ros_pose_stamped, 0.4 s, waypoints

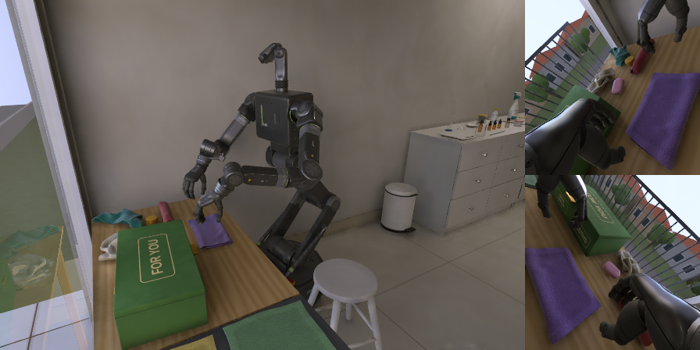R 503 16 834, 0 0 -100, 96 30 0, 45, tips 15 17 124, 22 76 125, 4 77 125, -13 77 122, -28 79 110. L 558 263 834, 0 0 -100, -74 68 0, 45, tips 15 -17 124, 22 -76 125, 4 -77 125, -13 -77 122, -28 -80 110. Base. Camera 1001 1274 1419, -53 -77 -35, -82 57 -1
right_pose: {position: {x: 0.5029, y: 0.0158, z: 0.8341}, orientation: {x: 0.593, y: 0.805, z: 0.002, w: 0.001}}
right_gripper: {position: 0.0449}
right_thumb: {thumb_x: 0.0148, thumb_y: 0.0168, thumb_z: 0.1239}
right_index: {index_x: 0.0215, index_y: 0.0765, index_z: 0.1252}
right_middle: {middle_x: 0.0038, middle_y: 0.0771, middle_z: 0.1254}
right_ring: {ring_x: -0.0126, ring_y: 0.0769, ring_z: 0.1218}
right_little: {little_x: -0.0278, little_y: 0.0788, little_z: 0.1096}
left_pose: {position: {x: 0.5579, y: 0.2634, z: 0.8335}, orientation: {x: 0.402, y: -0.915, z: -0.001, w: 0.001}}
left_gripper: {position: 0.0446}
left_thumb: {thumb_x: 0.0150, thumb_y: -0.0171, thumb_z: 0.1241}
left_index: {index_x: 0.0215, index_y: -0.0764, index_z: 0.1251}
left_middle: {middle_x: 0.0040, middle_y: -0.0769, middle_z: 0.1251}
left_ring: {ring_x: -0.0127, ring_y: -0.0769, ring_z: 0.1219}
left_little: {little_x: -0.0278, little_y: -0.0796, little_z: 0.1096}
base: {forward: 0.0000, left: 0.0000, turn_left: 0.000}

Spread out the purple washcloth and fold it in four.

right_pose: {position: {x: 0.5341, y: 0.0264, z: 0.7843}, orientation: {x: 0.582, y: 0.813, z: 0.000, w: 0.000}}
right_gripper: {position: 0.0278}
right_thumb: {thumb_x: 0.0153, thumb_y: 0.0260, thumb_z: 0.1229}
right_index: {index_x: 0.0206, index_y: 0.0702, index_z: 0.1246}
right_middle: {middle_x: 0.0038, middle_y: 0.0720, middle_z: 0.1249}
right_ring: {ring_x: -0.0126, ring_y: 0.0717, ring_z: 0.1218}
right_little: {little_x: -0.0278, little_y: 0.0738, little_z: 0.1096}
left_pose: {position: {x: 0.5707, y: 0.2125, z: 0.7835}, orientation: {x: 0.411, y: -0.912, z: 0.000, w: 0.001}}
left_gripper: {position: 0.0278}
left_thumb: {thumb_x: 0.0155, thumb_y: -0.0262, thumb_z: 0.1231}
left_index: {index_x: 0.0206, index_y: -0.0701, index_z: 0.1246}
left_middle: {middle_x: 0.0041, middle_y: -0.0723, middle_z: 0.1246}
left_ring: {ring_x: -0.0127, ring_y: -0.0717, ring_z: 0.1219}
left_little: {little_x: -0.0278, little_y: -0.0748, little_z: 0.1097}
